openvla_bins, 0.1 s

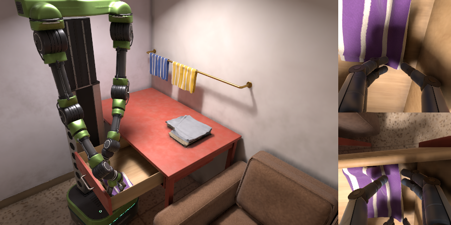R -305 478 1354, -4 88 47, -77 28 -58, 28, tips 0 -23 146, 12 22 147, -12 22 146. L -407 416 1464, -4 88 48, -76 28 -58, 26, tips 0 21 145, 12 -22 146, -12 -22 146. Base. Camera 1747, 4 -88 -47

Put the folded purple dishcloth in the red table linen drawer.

128 120 125 128 128 128 58 128 128 128 128 128 128 128 128 128 129 121 124 128 128 128 56 128 128 128 128 128 128 128 128 128 128 128 128
